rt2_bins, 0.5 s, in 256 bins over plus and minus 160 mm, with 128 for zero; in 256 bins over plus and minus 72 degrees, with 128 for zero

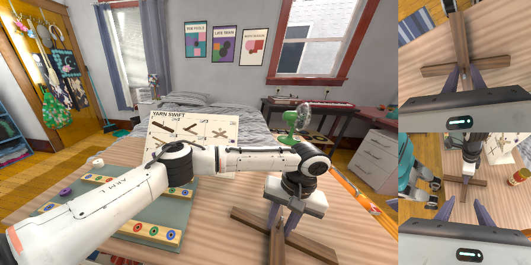R 464 -270 214, 4 57 -82, 100 -6 0, 59. L 476 -85 35, 0 0 -100, 6 100 0, 35. Base. Camera 154 38 477, 82 37 -43, 41 -91 0

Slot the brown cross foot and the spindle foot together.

0 128 128 128 128 128 128 137 128 128 125 128 128 128 160 128 128 128
